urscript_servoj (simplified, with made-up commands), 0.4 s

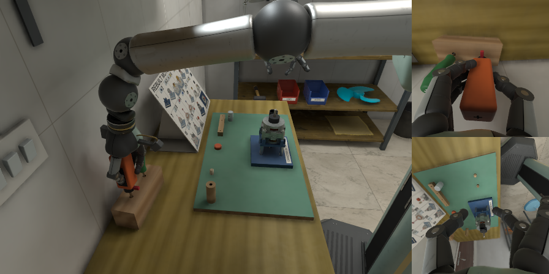R joints 111 47 -110 118 -63 19 -26, 463 -136 1078, -6 30 -95, -99 -17 0, 45, tips 0 -33 145, 23 102 129, 0 30 147, -23 102 129. L joints 95 31 -131 30 -61 34 18, 719 500 1006, 18 1 -98, -15 99 -2, 36, tips 0 28 144, 23 -16 145, 0 -25 147, -23 -24 146. Torso joints 824. Base. Camera 310 859 1459, 36 -73 -58, -91 -41 -4
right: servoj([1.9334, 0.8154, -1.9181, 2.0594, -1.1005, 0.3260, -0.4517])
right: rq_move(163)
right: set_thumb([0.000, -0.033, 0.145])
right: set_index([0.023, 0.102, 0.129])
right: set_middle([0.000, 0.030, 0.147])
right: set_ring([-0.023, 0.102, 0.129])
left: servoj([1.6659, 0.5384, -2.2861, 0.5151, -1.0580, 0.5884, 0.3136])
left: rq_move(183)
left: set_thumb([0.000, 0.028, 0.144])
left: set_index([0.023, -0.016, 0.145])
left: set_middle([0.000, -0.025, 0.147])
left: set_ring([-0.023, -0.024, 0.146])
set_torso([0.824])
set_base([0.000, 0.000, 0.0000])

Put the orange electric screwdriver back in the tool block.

right: set_thumb([0.000, -0.032, 0.145])
right: set_index([0.023, 0.101, 0.130])
right: set_ring([-0.023, 0.101, 0.130])
left: servoj([1.6622, 0.5335, -2.2911, 0.5067, -1.0553, 0.5945, 0.3137])
left: rq_move(182)
left: set_thumb([0.000, 0.029, 0.144])
left: set_index([0.023, -0.017, 0.145])
left: set_middle([0.000, -0.027, 0.147])
left: set_ring([-0.023, -0.025, 0.146])
